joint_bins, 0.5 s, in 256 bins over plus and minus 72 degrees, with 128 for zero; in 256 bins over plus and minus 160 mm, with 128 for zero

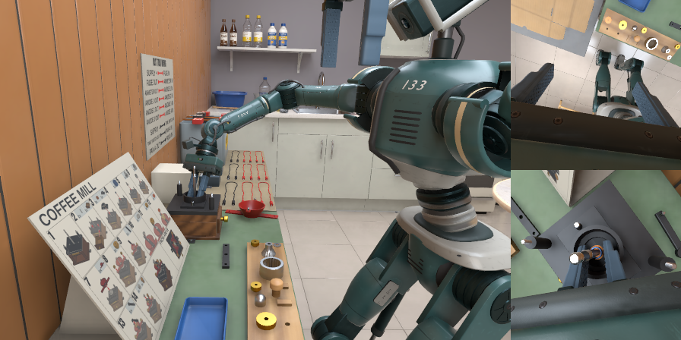R joints 91 60 -113 83 -63 46 -49, 541 -317 869, 26 42 -87, 84 -54 0, 22. L joints 145 53 -104 101 -51 113 -128, 350 261 1248, 0 0 -100, 0 -100 0, 110. Torso joints 390. Base. Camera 533 688 1224, -16 -95 -26, -99 16 3

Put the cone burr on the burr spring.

142 131 125 133 128 137 134 51 128 128 128 127 128 128 128 255 127 128 128 128
